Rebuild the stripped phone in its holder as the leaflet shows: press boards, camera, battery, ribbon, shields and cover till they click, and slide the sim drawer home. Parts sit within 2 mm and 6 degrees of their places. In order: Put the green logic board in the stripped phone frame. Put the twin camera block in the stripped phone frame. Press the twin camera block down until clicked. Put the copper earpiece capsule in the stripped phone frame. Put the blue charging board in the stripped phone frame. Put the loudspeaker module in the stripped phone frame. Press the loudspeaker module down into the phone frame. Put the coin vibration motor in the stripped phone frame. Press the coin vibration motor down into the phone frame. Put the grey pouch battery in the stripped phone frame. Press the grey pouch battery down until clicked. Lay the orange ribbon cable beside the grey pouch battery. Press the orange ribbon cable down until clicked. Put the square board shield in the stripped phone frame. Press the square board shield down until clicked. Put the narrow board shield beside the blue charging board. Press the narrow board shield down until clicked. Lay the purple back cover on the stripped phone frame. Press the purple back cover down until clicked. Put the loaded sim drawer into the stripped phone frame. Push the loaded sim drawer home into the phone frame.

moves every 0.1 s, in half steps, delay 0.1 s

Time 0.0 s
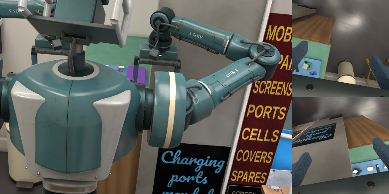C529 R523658551500600500400500499110e589615519 L445662560500600501400500500110e374606533

hold
B500501499
B500502497
B500504494
B500506491
B500508488
B500510486
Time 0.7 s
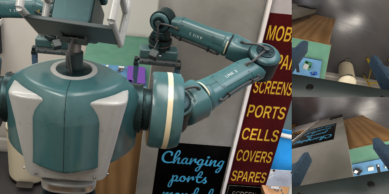C529 R523658550500600500400500501110e589615517 L445662561500600500400500502110e374606535

B499513483
B499515480
B500516477
B500518474
B500520471
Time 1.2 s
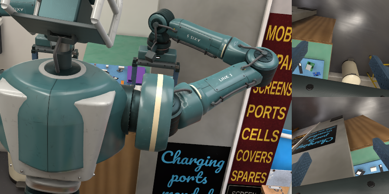C529 R522658546500600500400500507110e585615508 L445661562500600500400500509110e372606541

B500522469
B500523467
B500525464
B500527462
B500528460
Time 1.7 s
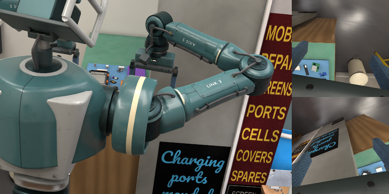C529 R520658540500600500402500519110e578615495 L446662565500600500402500520110e371606553

B500529458
B500531455
B500533454
B500534452
B501535451
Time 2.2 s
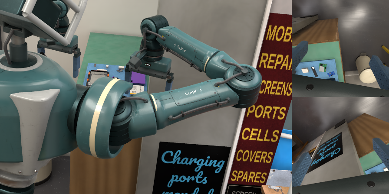C529 R516658532500600500406500535110e566615478 L447662568500600500407500536110e371606568

B501536449
B501537447
B500537446
B500538445
B501539445
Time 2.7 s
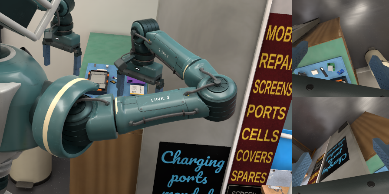C529 R509658523500600500415500552110e548615460 L449662572501600500415500553110e374606587

B501540444
B501540443
B501541441
B501541441
B500541442
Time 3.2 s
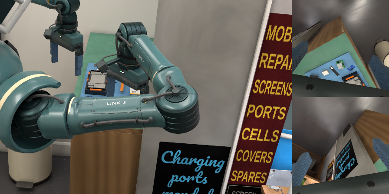C529 R500658515500600500428500569110e525615445 L452661576501600500429500570110e382606606

B500541442
B501541442
B501541442
B501540442
B501540443
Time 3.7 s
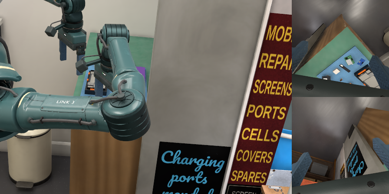C529 R490658509500600500445500583110e498615436 L455662580501600500446500584110e394606624

B501539444
B500539444
B500538445
B500538446
B501537448
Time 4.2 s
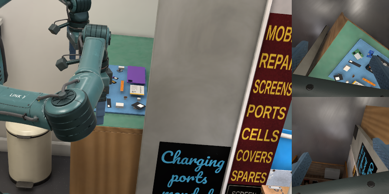C529 R478658505500600500464500593110e471615432 L460662581501600500465500594110e409606638

B501536449
B501535450
B500534452
B500532454
B500531456
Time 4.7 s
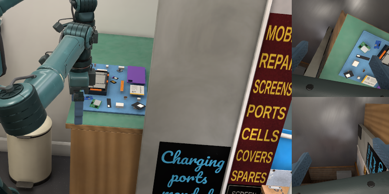C529 R468658505500600500482500598110e447615433 L464662583500600500483500599110e425606648

B500530457
B500528459
B500526462
B500525464
B500524467
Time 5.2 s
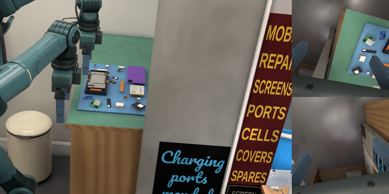C529 R459658505500600500498500600110e427615438 L467662583500600500499500600110e439606653

B500522469
B500520472
B500518474
B500516477
B499514480
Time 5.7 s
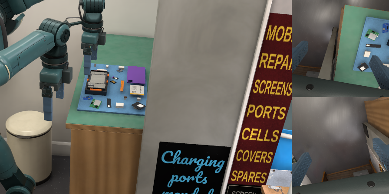C529 R453658507500600500509500600110e414615444 L470662583500600500510500599110e450606656

B499512482
B500510485
B500509488
B500507491
B500504494
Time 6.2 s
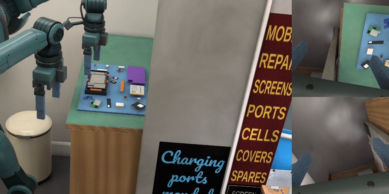C529 R449658508500600500515500599110e406615447 L471662583500600500516500599110e456606657

hold
hold
hold
hold
L501518516503480500491
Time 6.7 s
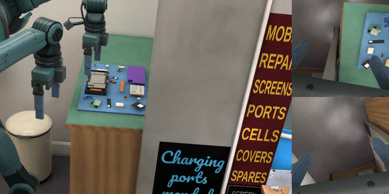C529 R449658508500600500516500599110e405615448 L472662582500600500518500598110e457606657

L503540530507456499473
L503562548512430495500
L503576560515412492463
L504584567516402491500e495516521
L505588568516400488462e496516520
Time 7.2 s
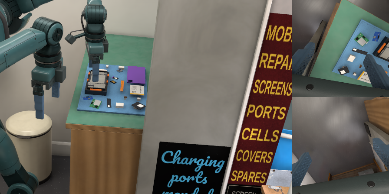C529 R449658508500600500516500599110e405615448 L472674592502600508470493595083e456609661

L505588568515400484500e498522518
L504588567515404481470
L503590560512422481500
L502588550508442485500
L501572534505468493500
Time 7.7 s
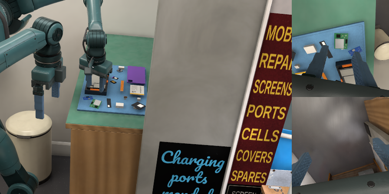C529 R449658508500600500516500599110e405615448 L474698610502597523407493537038e456616665

L500550518503488497500
L500526506
hold
hold
hold
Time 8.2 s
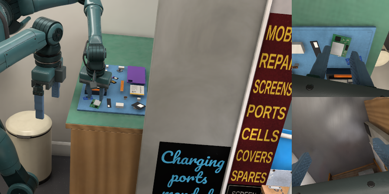C529 R449658508500600500516500599110e405615448 L474710615502597525403496523035e457622666

hold
L501522507497500503500
L502542511496500504500
L502538511
L500520506
Le502498496
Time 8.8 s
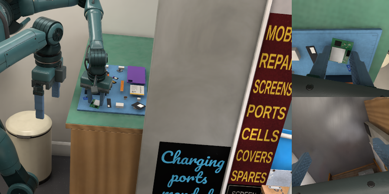C529 R449658508500600500516500599110e405615448 L474716616500597523403495523035e457626667

L500502500
hold
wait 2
L500500500500500500491
hold
hold
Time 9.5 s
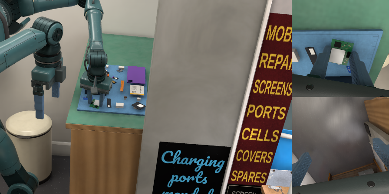C529 R449658508500600500516500599110e405616448 L474717616500597523403495523033e457625667

hold
L500488497
L500468492
L500456503496516504500
L500456527491544511500
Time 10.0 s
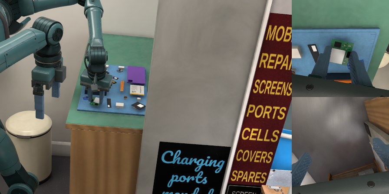C529 R449658508500600500516500599110e405616448 L474712616501597523403495525032e457624667

L502468552488568514500
L502486568486584515500e433516584
L503498578484592515500e422524587
L501502582484594512500
L503500578485592508500
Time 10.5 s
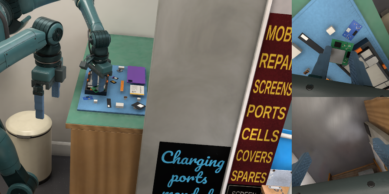C529 R449658508500600500516500599110e405615448 L475707632500600510443492582032e442624686

L502500571486588505500e422530554
L501508555489568502500e443528535
L501522534496540501500e474514516
L502524514497520500500e494506503
hold
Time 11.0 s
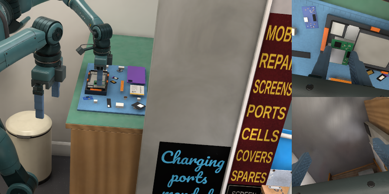C529 R449658508500600500516500599110e405615448 L475710647500600500499500600032e425630697

hold
hold
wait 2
L500504503
L501506504
L501508504
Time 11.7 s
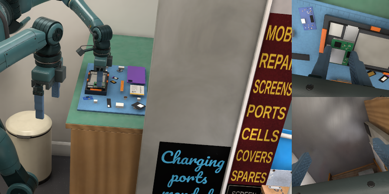C529 R449658508500600500516500599110e405615448 L475711647500600499500501600032e425630698

hold
hold
hold
L500502500
hold
hold
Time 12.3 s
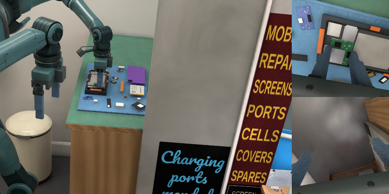C529 R449658508500600500516500599110e405615448 L476712647500600499500501600032e425631698

hold
L500502500
L500506500
L500512500
L500516500
L500522500
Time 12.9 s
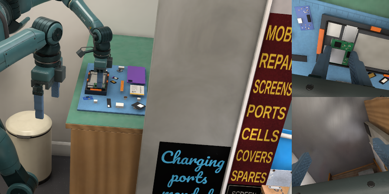C529 R449658508500600500516500599110e405615448 L476713647501600500500500600032e425631697

L500526500
hold
hold
L499526501
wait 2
L499516501
L499506501
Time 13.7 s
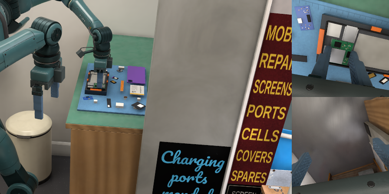C529 R448658508500600500517500599110e405615448 L476713647501600500500500600032e425631697

L499504499499498501500
L500504497
L501504499500500500500
L503504500500504500500
L501504504500502500500
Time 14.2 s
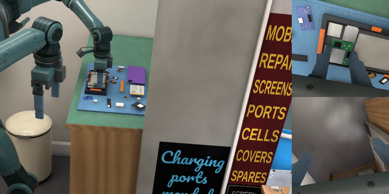C529 R449658508500600500517500599110e405615448 L476712647500600500500500600032e425631697

L498506504500496500500
L496506501500498500500
L494504500500504500500
L497504500
L500506500500498503500
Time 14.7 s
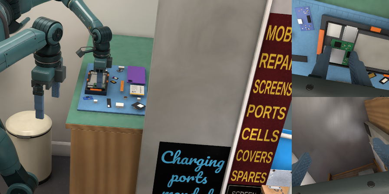C529 R449658508500600500516500599110e405615448 L475712647501600499501501600032e425631698

L501512501
L501518501
L501524501
L500528500
L500530500
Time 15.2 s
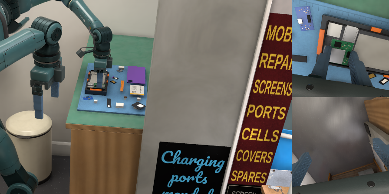C529 R448658508500600500516500599110e405615448 L475713647500600500500500600032e425631697

hold
hold
L499516501
L499504501499500501510
L500500500500500500506
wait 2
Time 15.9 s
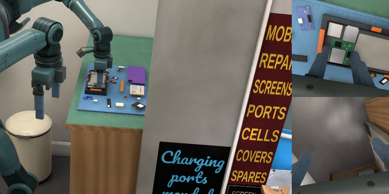C529 R449658508500600500517500599110e405615448 L476713647500600500500500600038e425631697

L501498501
L503480506499494501500
L505462514500484500497
L515468535500456500500
L525486558500426500500
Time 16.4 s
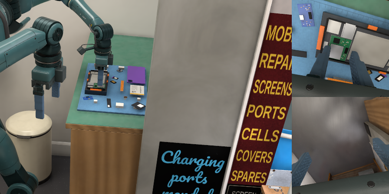C529 R449658508500600500516500599110e405615448 L476709649500600499495501600035e423631698

L530500572500408500500
L533502575501404501496
Re500502500 L533500575501404501500e494496503
L533498575501404499497e497496500
L533500575501404499500e500498500
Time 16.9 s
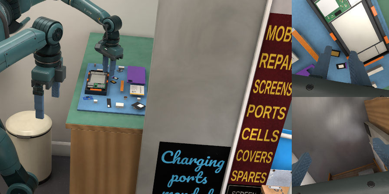C529 R449658508500600500516500599110e405615448 L484707667500600499424500565031e419631700

L531502577503404500500e506498497
L533500575503404500500
L532502574501404499496
L530510570501410499500
L527520559501424499500
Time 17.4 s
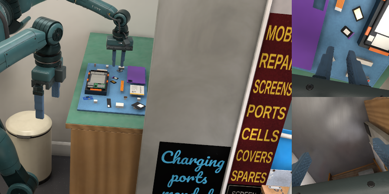C529 R449658508500600500516500599110e405615448 L493707687500600500402500480024e421631699

L515530538501454499500
L506534516500482500500
L501522504500496500500
L500508500
hold
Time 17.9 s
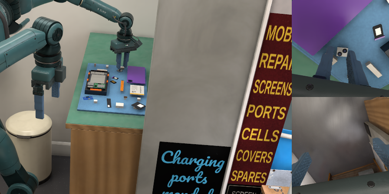C529 R449658508500600500516500599110e405615448 L497713696500600500416500445024e426632697

hold
hold
L500478500500506500500
L500458500500518500500
L497464500500546500500
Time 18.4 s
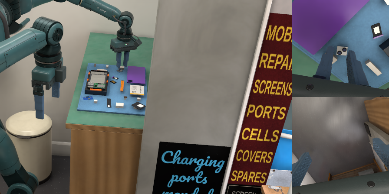C529 R449658508500600500516500599110e405615448 L496711696500600500414500448024e425632697

L494484500500576500503
Re500502500 L494496500500592500500e494494503
L494498500500596500500
L494498500499598501500
L493504501500596503503
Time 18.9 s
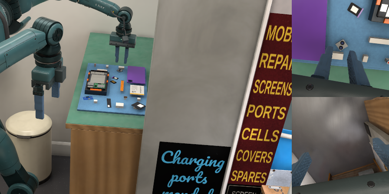C529 R449658508500600500516500599110e405616448 L495707696501600500402501520027e422631699

L496510501500590500500
L494520500500580500500
L496530501500550500500
L499534501500522500500
L500524500
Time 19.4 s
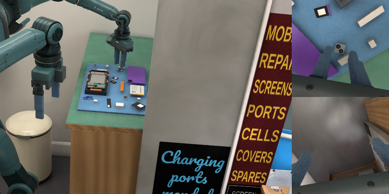C529 R449658508500600500516500599110e405616448 L494712696500600500435500576030e422632699

hold
hold
hold
hold
L500512500
L500522500
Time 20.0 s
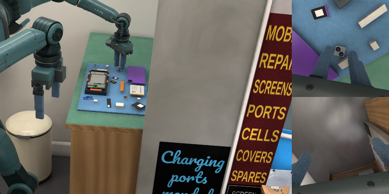C529 R449658508500600500516500599110e405616448 L494714696500600500436500577030e423633699

L500520500
L501512501
L500506500
hold
hold
